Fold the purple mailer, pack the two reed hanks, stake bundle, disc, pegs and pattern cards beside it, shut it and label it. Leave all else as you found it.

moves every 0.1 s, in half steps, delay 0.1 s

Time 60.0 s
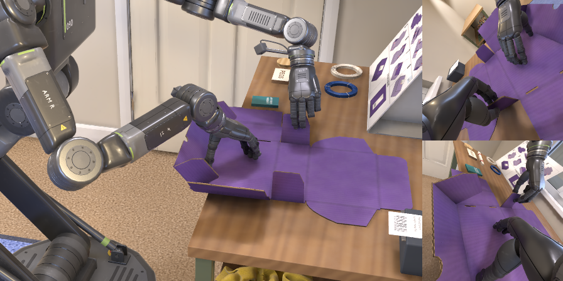C530 R515722609501600503581497559096t516489623i521606624m504606625r488607622l472603603e435686541 L559710635514599498508501600005t516464624i524444625m506445625r490460567l479461560e493656706

Lt499496500i500505500m500504500
Rm500492504 Lt500496498i499502499m500502498r500500499l500500499
R487544495495500513500 Lt502486494i498505497m500505496r500500497l500500498
Rt499504500 Lt503478490i498508495m499509494l501500497
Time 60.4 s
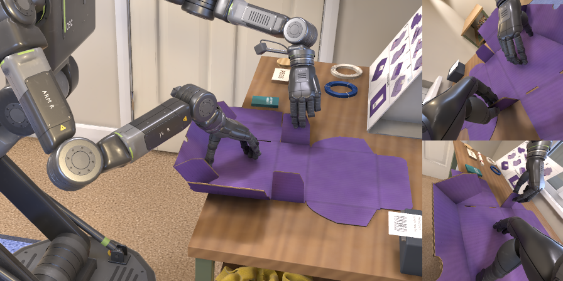C530 R515722609502600504581496559096t516489623i521606624m504605625r488607622l472603603e435686541 L559710635514599498508501600000t515463624i523448625m506447625r490460566l479461559e493656706

L498502502t503478490i498509495m499511494r500500497
Rm500493503 Lt502479491r500500497l501499497
Rt499505501 Lr500500497
Rm500493503 Lr500500497l500500498
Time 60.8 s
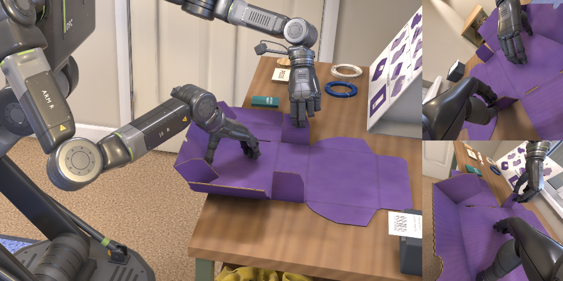C530 R515722609502600504581496559096t516488622i521606624m504606625r488607622l472603603e435686541 L559711635514599498509501600000t515460623i523448624m506447625r490460562l479460556e493656705

Li498509497r500500497l500500498
hold
Rm500494503 Lr500499497l500499498
L494498501502500500500
